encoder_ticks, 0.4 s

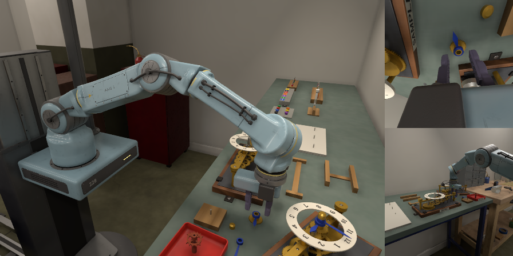R joints -6 62 -22 54 -2 79 54, 743 -39 40, 0 -1 -100, -100 1 0, 35. Torso joints 534. Base. Camera 781 -530 461, -39 83 -41, 91 42 0
1983,2755,1794,2659,2029,2952,2668,35,534,0,0,2048

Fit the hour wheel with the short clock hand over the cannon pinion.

1981,2760,1796,2670,2038,2933,2673,36,534,0,0,2048
